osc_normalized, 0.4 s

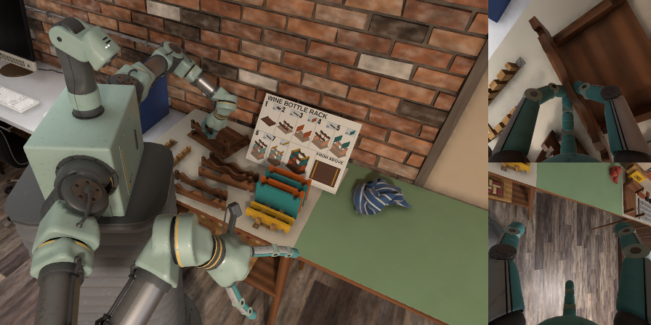R 408 -306 397, 61 26 -75, 56 -81 18, 142, tips 0 -82 147, 71 41 147, -71 41 147. L 278 614 70, -31 34 -89, 71 70 2, 6, tips 0 15 145, 5 -7 142, -6 -7 142. Base. Camera 323 -710 1020, 7 76 -64, 100 -4 6

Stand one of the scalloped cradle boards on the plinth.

[0.000, 0.000, 0.000, 0.000, 0.000, 0.000, -1.00, 0.000, 0.000, 0.000, 0.000, 0.000, 0.000, 0.000, 0.000, 0.000, 0.001, -0.003, -0.059, 0.000, 0.000, 0.000, 0.79, 0.000, 0.000, 0.000, 0.000, 0.000, 0.000, 0.000, 0.000, 0.000, 0.000, 0.000, 0.000]
